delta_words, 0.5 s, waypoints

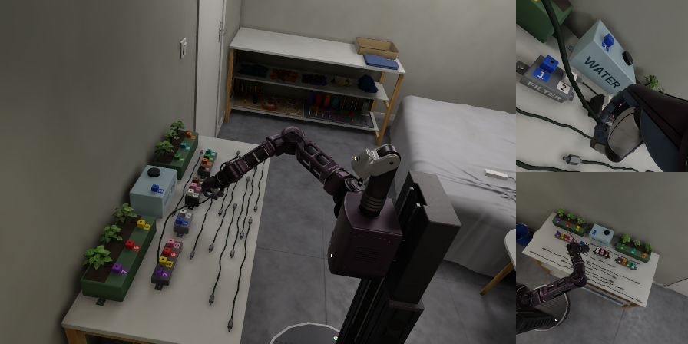R -73 965 1191, 9 98 17, -89 0 45, 0, tips 15 30 90, 16 44 92, 5 38 53, -8 36 47, -18 35 42. Base. Camera 1075, 7 57 82, 99 -12 0

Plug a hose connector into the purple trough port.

R left 3 down 72 away 27 tipaway 4 ccw 1 tipright 2 open 1t502517490i503484488m500500501r500500500l500500500 B500500500
